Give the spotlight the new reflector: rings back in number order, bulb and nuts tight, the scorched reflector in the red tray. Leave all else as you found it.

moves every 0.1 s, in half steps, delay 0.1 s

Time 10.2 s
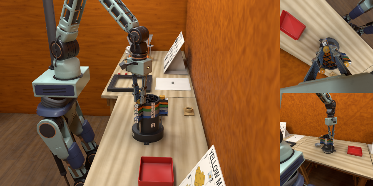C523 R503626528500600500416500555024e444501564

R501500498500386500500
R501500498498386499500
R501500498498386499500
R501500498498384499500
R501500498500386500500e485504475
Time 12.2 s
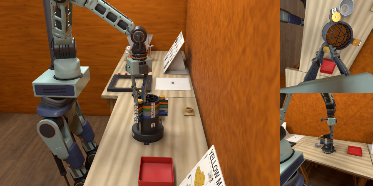C523 R503626529500600500584500554024e429510536

R502498496500476500500
hold
hold
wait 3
R501498498498502499510
R499500497500510500500
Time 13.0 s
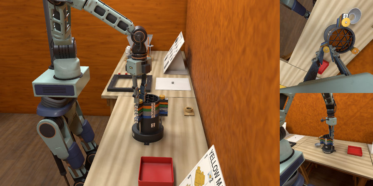C523 R503626529500600500572500570024e427512532

R498502499500548500500
R499502502500588500500
R499500502500610500500
R500500500500616500500
R500500500500612500500
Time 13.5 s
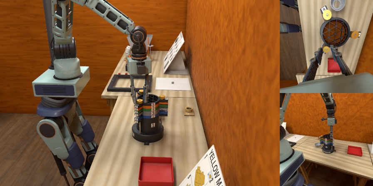C523 R503626528500600500599500510034e430509538

R502500501500612500500
R500500500500612500500
R500500500500612500500e512492526
R500500500500612500500
R500500500501614498500
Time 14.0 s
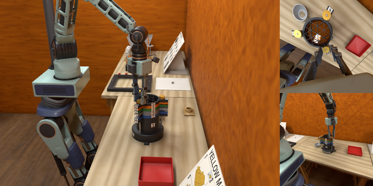C523 R503626528500600500558500419034e435505547

R501500503501612498500
R499500502500614500500
R500500500502612501500
R501500498500612500500
R500500500500612500500e510496516
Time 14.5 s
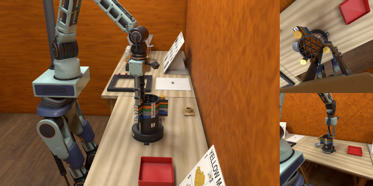C523 R503626528500600500458500409034e438503554

R499500502500612500500
R498500499500612500500
R500500500500610500500
R500500500500612500500
R500500500500614500500
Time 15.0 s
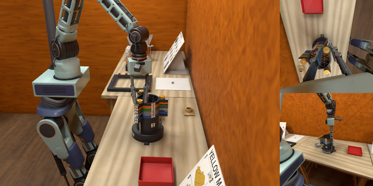C523 R503626528500600500400500492034e442502560

R500500500500612500500
R500500500500612500500e507500514
R500500500500614500500
R500500500500614500500
R501500503500614500500
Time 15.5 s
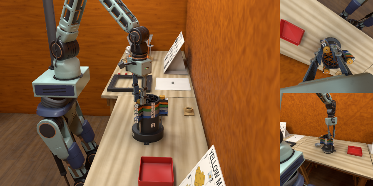C523 R503626528499600500444500583034e444502564

R500500500500606500480
R498500499500566500500
R500498500500518500500
R501498498498456499500
R501498498498410499500
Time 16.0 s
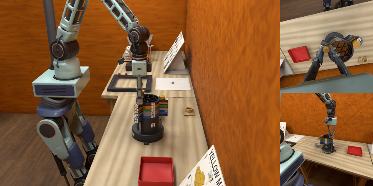C523 R503626528500600500496500600024e446502568

R501498498500390500500e486498478
R501498498500388500500
R501498498500386500500
R501496498500388500500
R501496498500386500500
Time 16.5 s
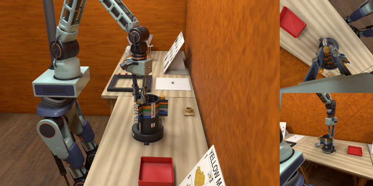C523 R503626528500600500413500549024e444501563

R501496498500388500500
R501496498500388500500e486502478
R501496498498388499500
R501496498498388499500
R501496498500386500500
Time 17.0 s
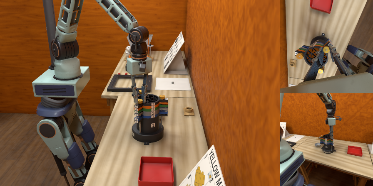C523 R503626529500600500414500448024e441502558

R501496498500386500500
R501496498500388500500e485504475
R501496498500386500500
R501496498500388500500
R501496498498388499500
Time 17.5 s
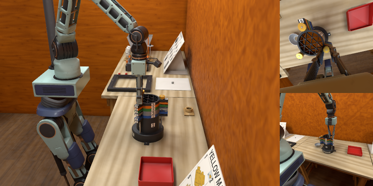C523 R503626529499600500504500400024e437503552

R501496498498388499500
R501496498500386500500e483510470
R501496498500386500500
R501496498500386500500
R501496498500386500500
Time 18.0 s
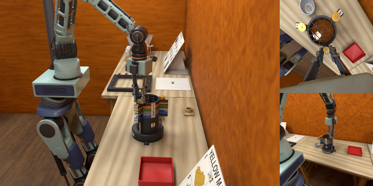C523 R503626529499600500589501454024e434505545

R501496498500388500500e480516462
R501496498500388500500
R501496498500386500500
R501496498500396500500
R501496498500432500500
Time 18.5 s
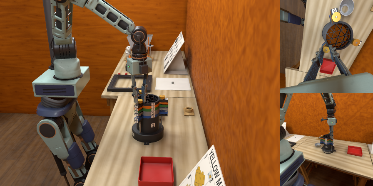C523 R503626529499600500584501554024e429510536

hold
hold
R501496498500500500500
hold
R501496498500500500510
R501498498
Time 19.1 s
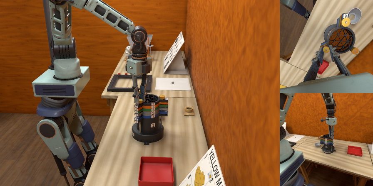C523 R503626529499600500572500570025e428512533

R497502501500510500500
R499504502500548500500
R499502502500590500500
R499500502500608500500e515480534
R499500502500610500500
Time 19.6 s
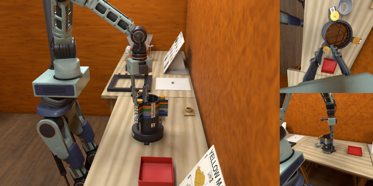C523 R503626528500600500595500531034e429509537

R500500500500612500500
R500500500500614500500
R500498500500612500500
R500498500500614500500
R500500500500612500500e511492525
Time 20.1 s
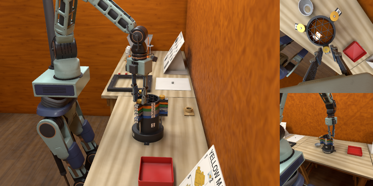C523 R503626528499600500574500433034e434505546

R500500500500612500500
R500500500500612500500
R502500501500610500500
R500500500500610500500
R500500500500612500500
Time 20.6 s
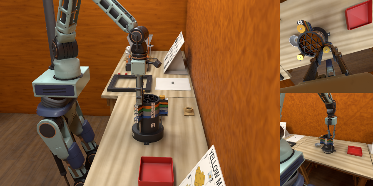C523 R503626528500600500478500402034e438503553

R499500502500614500500
R500500500500612500500e508496517
R500500500500614500500
R500500500500612500500
R500498500500612500500
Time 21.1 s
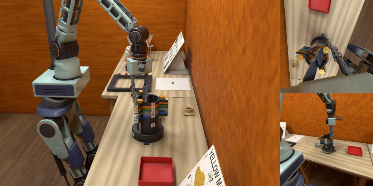C523 R503626528500600500404500472034e441502559

R500498500500612500500
R500500500500612500500
R500500500500612500500e507498512
R500500500500614500500
R498500499500612500500
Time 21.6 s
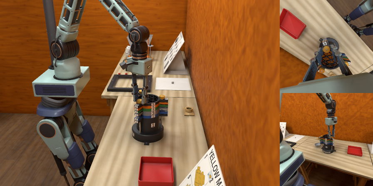C523 R503625528500600500428500569034e444501564

R499500502500614500500
R502500501500604500480
R500500500500566500500
R500498500500514500500
R500498500500456500500
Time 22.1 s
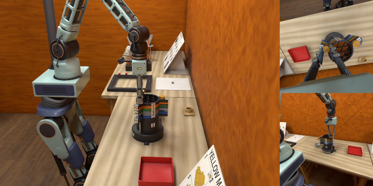C523 R503625528500600500501500600025e446501568

R498498499498410499500
R498498499498392499500e485500480
R498498499500388500500
R499498497500386500500
R501498498500386500500
